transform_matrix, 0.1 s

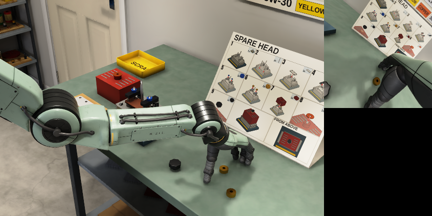R 782 -175 20, 0 0 -100, 99 14 0, 115, tips 20 -13 147, 27 125 149, 5 127 150, -16 126 146. Base. Camera 111 -810 785, 49 69 -53, 81 -58 0
matrix: -0.138 0.990 0.000 0.782 0.990 0.138 -0.002 -0.175 -0.002 0.000 -1.000 0.020; gripper: 0.115; thumb: 0.020 -0.013 0.147; index: 0.027 0.125 0.149; middle: 0.005 0.127 0.150; ring: -0.016 0.126 0.146
base: 0.000 0.000 0.000

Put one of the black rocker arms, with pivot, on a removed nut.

matrix: -0.138 0.990 0.000 0.782 0.990 0.138 -0.002 -0.175 -0.002 0.000 -1.000 0.030; gripper: 0.110; thumb: 0.020 -0.008 0.148; index: 0.027 0.116 0.150; middle: 0.005 0.120 0.150; ring: -0.016 0.119 0.146
